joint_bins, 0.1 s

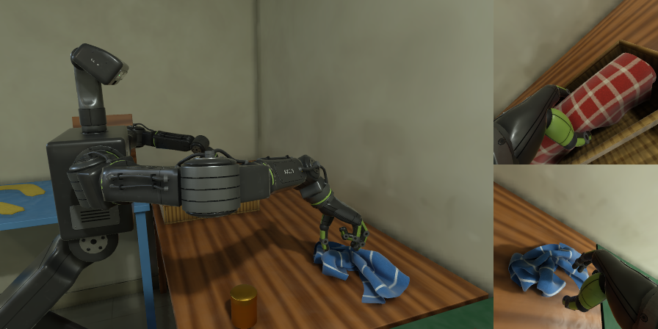R joints 103 55 -109 95 64 -59 62, 582 -314 93, 1 0 -100, 98 -21 0, 58, tips 15 10 125, 24 83 125, 7 83 125, -10 40 66, -21 39 60. L joints 73 81 -81 114 61 -53 40, 471 369 47, 1 -1 -100, -100 3 -1, 56, tips 21 -8 124, 20 -81 125, 3 -77 127, -13 -79 122, -28 -82 109. Torso joints 314. Base. Camera 135 -969 488, 29 93 -24, 95 -31 -2

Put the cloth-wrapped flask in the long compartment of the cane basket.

128 128 128 128 128 128 128 154 128 128 128 128 128 128 128 128 128 128 128 128 128 128 128 125 128 127 128 124 131 131 110 128 128 128 128 128 128 128 128 128 128 128 128 128 128 128 128 128 128 128
